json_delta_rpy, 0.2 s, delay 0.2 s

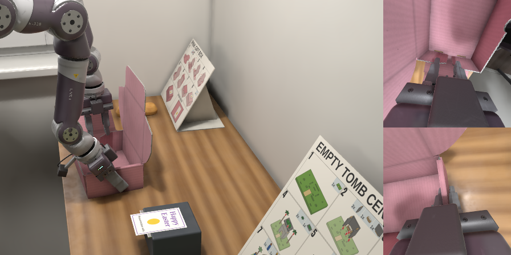R 441 -109 877, 55 1 -83, 1 -100 0, 14. L 431 97 932, 7 0 -100, -100 -1 -7, 37. Base. Camera 174 -1297 1673, 32 83 -46, 93 -36 1

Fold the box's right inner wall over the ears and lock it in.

{"right": {"position": {"x": -0.2, "y": 0.1, "z": -1.2}, "rotation": {"roll": -0.1, "pitch": -0.2, "yaw": 0.0}, "grip": 0.13}, "left": {"grip": 0.40}}
